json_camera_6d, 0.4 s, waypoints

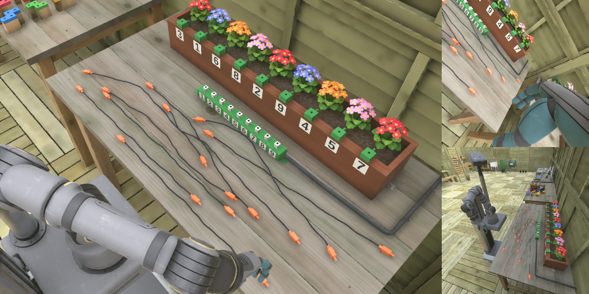R 39 251 722, 1 74 67, 79 -42 45, 60, tips 13 3 105, 18 75 106, 3 76 105. Base. Camera 1035, 0 -61 -79
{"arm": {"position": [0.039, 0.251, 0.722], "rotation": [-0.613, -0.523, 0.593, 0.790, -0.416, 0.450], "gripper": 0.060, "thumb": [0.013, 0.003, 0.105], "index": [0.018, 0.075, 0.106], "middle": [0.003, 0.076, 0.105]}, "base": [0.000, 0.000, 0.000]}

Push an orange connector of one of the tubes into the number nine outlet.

{"arm": {"position": [0.122, 0.245, 0.815], "rotation": [-0.504, -0.361, 0.785, 0.863, -0.238, 0.445], "gripper": 0.029, "thumb": [0.013, 0.019, 0.104], "index": [0.018, 0.062, 0.105], "middle": [0.003, 0.065, 0.105]}, "base": [0.000, 0.000, 0.000]}
